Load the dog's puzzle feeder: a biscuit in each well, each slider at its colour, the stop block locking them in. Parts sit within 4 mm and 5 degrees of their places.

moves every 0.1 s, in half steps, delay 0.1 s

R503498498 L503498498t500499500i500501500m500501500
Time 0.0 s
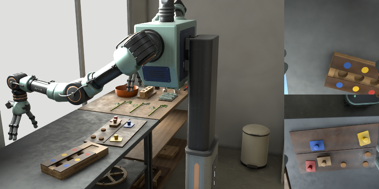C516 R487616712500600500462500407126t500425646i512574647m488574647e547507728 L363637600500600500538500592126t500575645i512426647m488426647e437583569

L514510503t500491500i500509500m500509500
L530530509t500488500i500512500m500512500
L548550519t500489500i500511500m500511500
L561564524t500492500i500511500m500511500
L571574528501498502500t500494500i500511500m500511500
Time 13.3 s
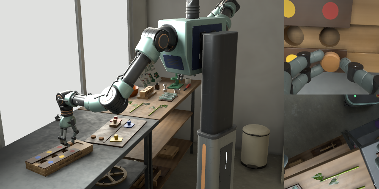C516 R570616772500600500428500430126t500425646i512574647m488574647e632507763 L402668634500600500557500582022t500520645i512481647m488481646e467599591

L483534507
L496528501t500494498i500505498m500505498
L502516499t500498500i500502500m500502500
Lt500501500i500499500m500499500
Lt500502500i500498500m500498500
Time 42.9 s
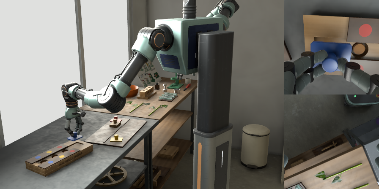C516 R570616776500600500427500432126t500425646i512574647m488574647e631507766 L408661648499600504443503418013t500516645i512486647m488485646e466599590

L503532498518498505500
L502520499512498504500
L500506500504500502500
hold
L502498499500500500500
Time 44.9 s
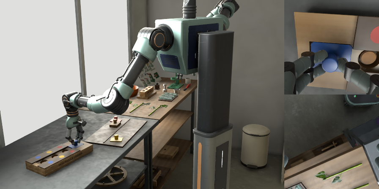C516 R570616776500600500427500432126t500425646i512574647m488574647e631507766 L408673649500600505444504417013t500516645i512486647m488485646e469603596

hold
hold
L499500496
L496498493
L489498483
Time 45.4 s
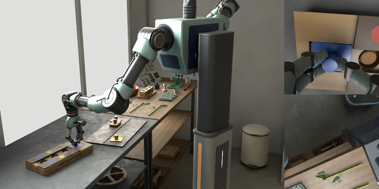C516 R570616776500600500427500432126t500425646i512574647m488574647e631507766 L408673649501600503444503417013t500516645i512486646m488485646e468603597

L482498473
L473498458
L465498446
L457498435
L449500426
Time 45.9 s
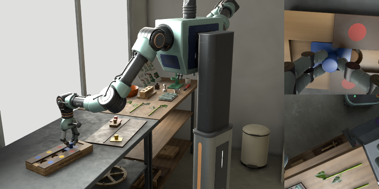C516 R570616776500600500427500432126t500425646i512574647m488574647e631507766 L401673639501600503444503417013t500516645i512486646m488485646e464598591

L446500421
L445498419
L446498421
L448500424
L456500436
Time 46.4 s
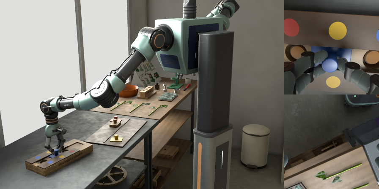C516 R570616776500600500427500432126t500425646i512574647m488574647e631507766 L387673618501600503444503417013t500516645i512486646m488485646e456590589

L463498443
L474498460
L481500472t500489496i500510497m500510496
L492500484t500496499i500503499m500504499
Lt500501500i500499500m500499500
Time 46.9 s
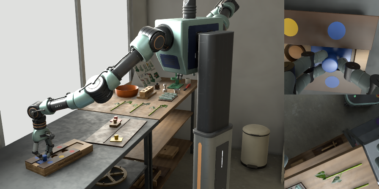C516 R570616776500600500427500432126t500425646i512574647m488574647e631507766 L379673607501600503444503417013t500516645i512486647m488485646e452587593

Lt500502500i500498500m500498500
Lt500503500i500497500m500497500
Lt500504500i500496500m500496500
Li500496500
Li500497500
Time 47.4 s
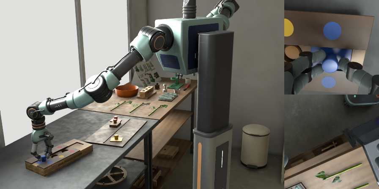C516 R570616776500600500427500432126t500425646i512574647m488574647e631507766 L378673606501600503444503417022t500520646i512482647m488480647e452587593

Li500498500
Lt500501500
hold
hold
L505472504t500501500i500499500m500499500
L515448512500502500500
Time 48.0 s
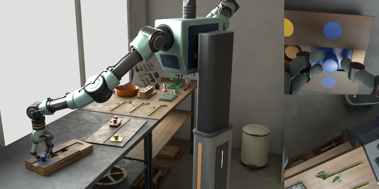C516 R570616776500600500427500432126t500425646i512574647m488574647e631507766 L379671607501600503444503417026t500522646i512479647m488479647e452587591

L541452533500512500500i500499500
L569470558500524500500
L583484572500530500500
L584492577501532502500
L585496578500532500500
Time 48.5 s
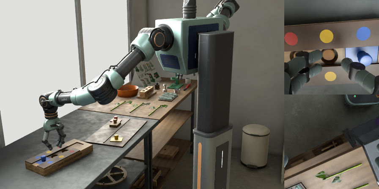C516 R570616776500600500427500432126t500425646i512574647m488574647e631507766 L393664619500600502430502428027t500523646i512478647m488478647e458585580

L584498577500532500500
L584498577502532499500
L583498575502530499500
L580496574500530500500
L583498575500532500500
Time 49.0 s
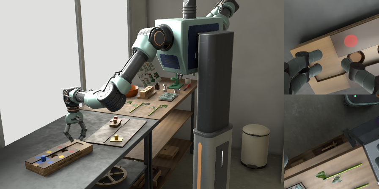C516 R570616776500600500427500432126t500425646i512574647m488574647e631507766 L416664642501600502411501454027t500523646i512478647m488478647e469596582

L584498577500532500500
L580498574500530500500
L583498575500530500500
L582500573498530501500
L580500574498530501500
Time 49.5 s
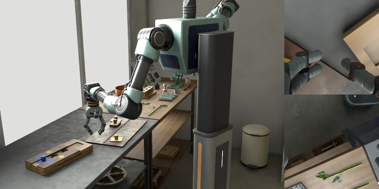C516 R570616776500600500427500432126t500425646i512574647m488574647e631507766 L438664662500600501402501481027t500523646i512478647m488478647e487613599

L583502575500532500500
L580510572500532500500
L574520566498528501500
L553532549498522501500
L533536529500516500500
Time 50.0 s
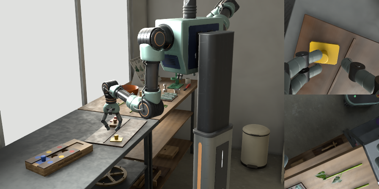C516 R571616777500600500427500432126t500425646i512574647m488574647e631507766 L458668681500600500400500507027t500523646i512478647m488478647e512618623

L513526508
hold
hold
L501498497
L502500499
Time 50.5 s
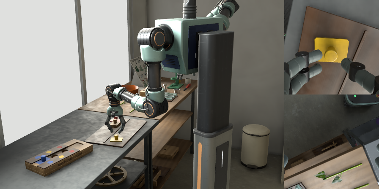C516 R570616776500600500427500432126t500425646i512574647m488574647e631507766 L459672682500600500401500510027t500523646i512478647m488478647e514618624

L499514498500502500500
L496530498t500495500i500505500m500505500
L496536498m500506500
L499530498t500495500i500506500m500506500
L501516497t500495500i500506500m500506500
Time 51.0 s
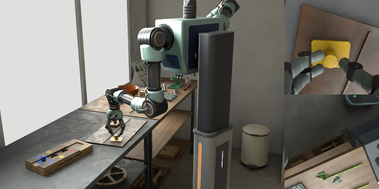C516 R570616776500600500427500432126t500425646i512574647m488574647e631507766 L459678682500600500401500511018t500518646i512483647m488483647e513618624

L501504497501500502500t500495500i500506500m500506500
Lt500496499i500503499m500503499
Lt500491496i500507497m500507497
Lt500485493i500511495m500511495
L501500497t500484493i500512495m500512495
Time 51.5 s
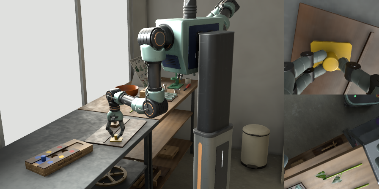C516 R571616776500600500427500432126t500425646i512574647m488574647e631507766 L459679682500600500401500511014t500516646i512485647m488486647e513618624

L501496497t500483493i500513495m500513495
L501474497
L497450495502496499500
L483432485503482501500
L464424474506464501500
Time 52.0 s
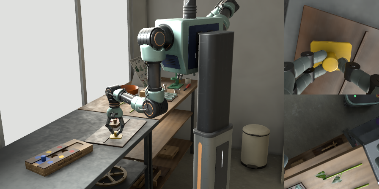C516 R571616777500600500427500432126t500425646i512574647m488574647e631507766 L458670681500600501400499506013t500516645i512485647m488486647e512618622

L442436459507456500500
L427456447507454500500
L417476440507452500500
L417490442509454499500
L416498441508454497500
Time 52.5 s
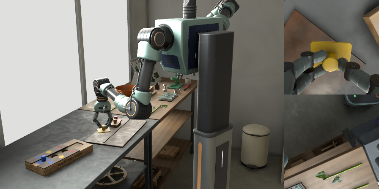C516 R570616776500600500427500432126t500425646i512574647m488574647e631507766 L441660670497600506405500468013t500516645i512485647m488486647e494616607

L416498441509454496500
L418500441509454496500
L418504441508454497500
L421512445508454497500
L428522449509458496500
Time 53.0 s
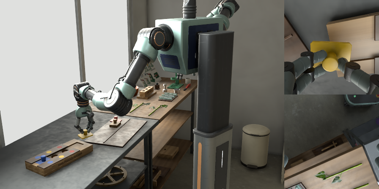C516 R570616776500600500427500432126t500425646i512574647m488574647e631507766 L416661653496599513430507429013t500516645i512485647m488486647e470599585

L450532464508470497500
L475534480504482499500
L493522493
hold
L502498499498500501500
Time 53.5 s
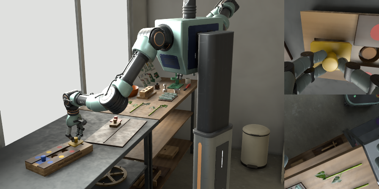C516 R570616776500600500427500432126t500425646i512574647m488574647e631507766 L409668648496599516442511419013t500516645i512485647m488486647e468597584

L502498499
hold
L502500499
L500502500501502502500
L497506499
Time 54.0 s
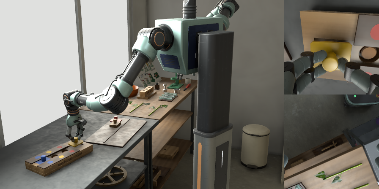C516 R570616776500600500427500432126t500425646i512574647m488574647e631507766 L408668649495599516442510419013t500516645i512485647m488486647e469598585

L499510498
L501508497
L504506495
L504502492
L501502494496500501500
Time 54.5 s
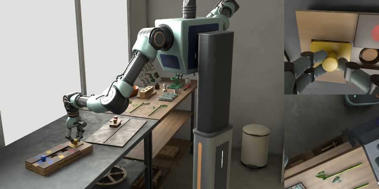C516 R570616776500600500427500432126t500425646i512574647m488574647e631507766 L408671648495599516441510420013t500516645i512485647m488486647e469599585

L499502498492500498500
L499504503488500496500
L498504504484500494500
L498506504485500495500
L498506504488500496500
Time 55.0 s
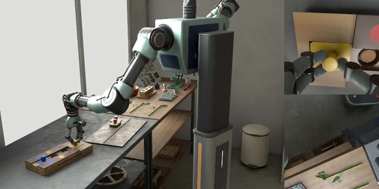C516 R570616776500600500427500432126t500425646i512574647m488574647e631507766 L408672649498600505441503419013t500515645i512485647m488486647e469602594

hold
L500502500
hold
hold
L502500499
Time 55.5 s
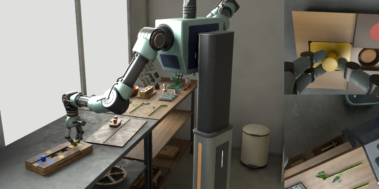C516 R570616776500600500427500432126t500425646i512574647m488574647e631507766 L408673649499600502441502419013t500515645i512485647m488486647e469603597

hold
hold
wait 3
L499498496
L497498492
L490498485
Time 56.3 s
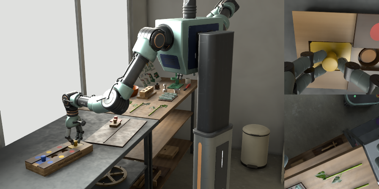C516 R570616776500600500427500432126t500425646i512574647m488574647e631507766 L408673649499600502441502419013t500515645i512485647m488486647e469603596

L485498477
L478498467
L471498457
L464498445
L457498438
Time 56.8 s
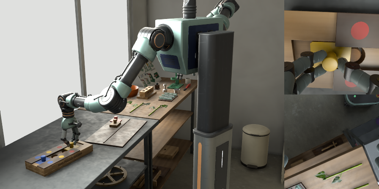C516 R570616776500600500427500432126t500425646i512574647m488574647e631507766 L402673640499600503441502419013t500515645i512485647m488486647e465598592

L456500436
L458498439
L462498446
L469498453
L478498467
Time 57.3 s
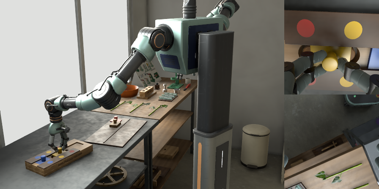C516 R570616776500600500427500432126t500425646i512574647m488574647e631507766 L391673625500600503441502419013t500515645i512485647m488486647e459592589

L485498477t500488495i500510496m500510496
L492498488t500496499i500504499m500503499
Lt500501500i500499500m500499500
Lt500502500i500498500m500498500
L502500499t500503500i500497500m500497500
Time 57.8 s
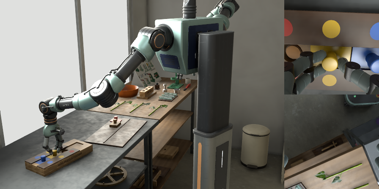C516 R570616776500600500427500432126t500425646i512574647m488574647e631507766 L388672621500600503441502419015t500517646i512484647m488485647e458591589

Lt500504500i500496500m500496500
Lt500504500i500496500m500495500
hold
Li500499500m500498500
hold
